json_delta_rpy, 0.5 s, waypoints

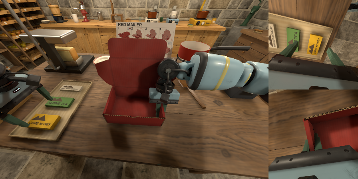R 424 -115 19, -36 2 -93, 6 100 0, 10. L 398 359 100, 0 1 -100, -100 10 0, 100. Base. Head 0 46. Camera 222 0 390, 69 0 -72, 0 -100 0

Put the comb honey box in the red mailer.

{"right": {"position": {"x": -4.0, "y": 0.3, "z": -1.9}, "rotation": {"roll": 0.0, "pitch": 4.5, "yaw": 0.0}, "grip": 0.16}, "left": {"position": {"x": -3.7, "y": 27.6, "z": -62.2}, "rotation": {"roll": 0.0, "pitch": 0.4, "yaw": 0.5}, "grip": 0.78}, "head": {"pan": 0.1, "tilt": 0.1}}
